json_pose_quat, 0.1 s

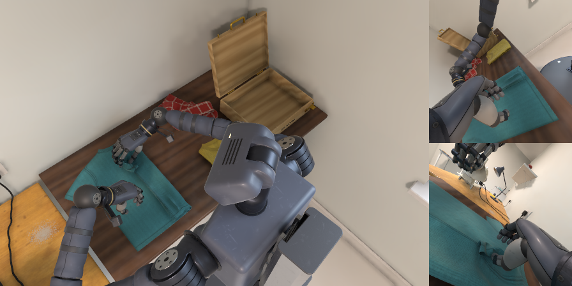R 600 15 36, 5 50 -87, 9 86 50, 34, tips 15 22 124, 21 72 126, 4 71 125, -13 72 122, -27 74 110. L 396 139 132, 0 -1 -100, 3 100 -1, 30, tips 15 -24 124, 21 -69 125, 4 -69 125, -13 -70 121, -28 -72 109. Base. Camera -130 365 1266, 36 -44 -82, -73 -68 4
{"right": {"position": [0.600, 0.015, 0.036], "rotation": [0.012, 0.049, 0.965, 0.258], "gripper": 0.034, "thumb": [0.015, 0.022, 0.124], "index": [0.021, 0.072, 0.126], "middle": [0.004, 0.071, 0.125], "ring": [-0.013, 0.072, 0.122], "little": [-0.027, 0.074, 0.110]}, "left": {"position": [0.396, 0.139, 0.132], "rotation": [0.000, -0.016, -1.000, 0.003], "gripper": 0.030, "thumb": [0.015, -0.024, 0.124], "index": [0.021, -0.069, 0.125], "middle": [0.004, -0.069, 0.125], "ring": [-0.013, -0.070, 0.121], "little": [-0.028, -0.072, 0.109]}, "base": [0.000, 0.000, 0.000]}

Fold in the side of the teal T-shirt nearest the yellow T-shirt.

{"right": {"position": [0.600, 0.015, 0.035], "rotation": [0.014, 0.048, 0.968, 0.245], "gripper": 0.029, "thumb": [0.015, 0.025, 0.125], "index": [0.021, 0.066, 0.126], "middle": [0.004, 0.066, 0.125], "ring": [-0.013, 0.067, 0.122], "little": [-0.027, 0.072, 0.110]}, "left": {"ring": [-0.012, -0.069, 0.122], "little": [-0.028, -0.071, 0.109]}}
